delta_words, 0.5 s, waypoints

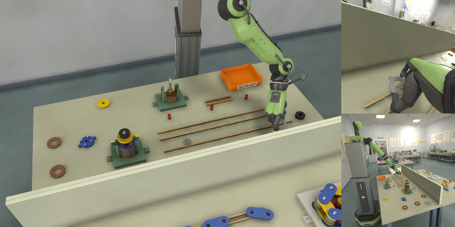R 409 900 800, 26 95 -15, -51 1 -86, 32, tips 15 15 110, 16 78 108, 7 45 64, -10 42 57. Base. Camera 1749, -1 72 69, 100 1 0

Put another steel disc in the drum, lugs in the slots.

R right 10 up 15 near 5 tipaway 1 ccw 22 tipleft 1 close 15t500504499i500497500m500500500r500500500 B500500500
